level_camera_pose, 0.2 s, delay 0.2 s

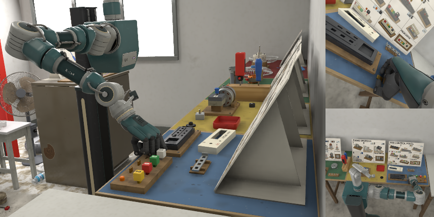R -60 387 938, 1 100 1, 90 0 -43, 10, tips 18 29 106, 18 64 108, 6 44 75, -10 40 66, -21 39 60. Camera 383, -1 24 97, 100 6 0
R485597485501600501590500457010t500500500i500500500m500500500r500500500l500500500

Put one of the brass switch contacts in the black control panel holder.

R485597485501600501590500457001t499504500i501492500
